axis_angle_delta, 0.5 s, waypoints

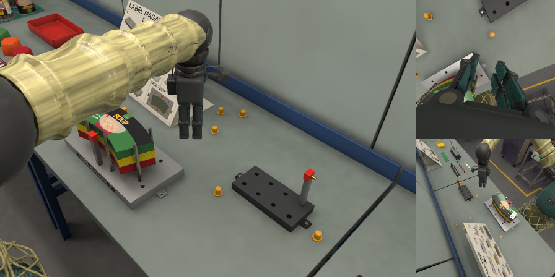R 691 -334 229, -1 1 -100, -58 -82 0, 36. Base. Camera 341 -927 784, 42 63 -65, 83 -55 1

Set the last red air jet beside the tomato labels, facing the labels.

position: 13.8 -13.9 0.8; rotation: -0.02 -0.01 -1.00 32.0
base: 0.0 0.0 0.0
